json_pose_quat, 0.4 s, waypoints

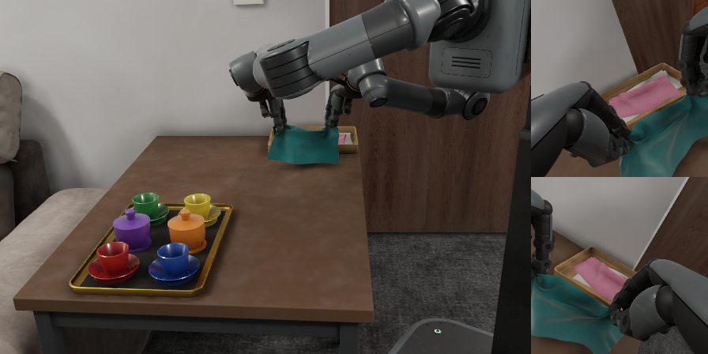R 430 9 118, 27 8 -96, 61 -78 10, 0, tips 18 46 121, 24 55 124, 6 52 123, -14 43 57. L 538 87 117, -16 -22 -96, -50 86 -11, 0, tips 16 -38 124, 24 -51 125, 6 -54 122, -14 -43 56. Base. Camera -337 1290 584, 57 -73 -38, -80 -60 -4
{"right": {"position": [0.430, 0.009, 0.118], "rotation": [0.005, 0.934, 0.329, 0.141], "gripper": 0.000, "thumb": [0.018, 0.046, 0.121], "index": [0.024, 0.055, 0.124], "middle": [0.006, 0.052, 0.123], "ring": [-0.014, 0.043, 0.057]}, "left": {"position": [0.538, 0.087, 0.117], "rotation": [0.107, 0.254, -0.958, 0.084], "gripper": 0.000, "thumb": [0.016, -0.038, 0.124], "index": [0.024, -0.051, 0.125], "middle": [0.006, -0.054, 0.122], "ring": [-0.014, -0.043, 0.056]}, "base": [0.000, 0.000, 0.000]}

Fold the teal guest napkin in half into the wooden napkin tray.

{"right": {"position": [0.442, -0.020, 0.103], "rotation": [0.007, 0.940, 0.311, 0.140], "thumb": [0.019, 0.059, 0.114], "index": [0.023, 0.044, 0.120], "middle": [0.006, 0.044, 0.119], "ring": [-0.013, 0.043, 0.057]}, "left": {"position": [0.551, 0.052, 0.104], "rotation": [0.112, 0.233, -0.962, 0.083], "thumb": [0.020, -0.062, 0.113], "index": [0.023, -0.035, 0.118], "middle": [0.006, -0.048, 0.119], "ring": [-0.013, -0.042, 0.056]}}
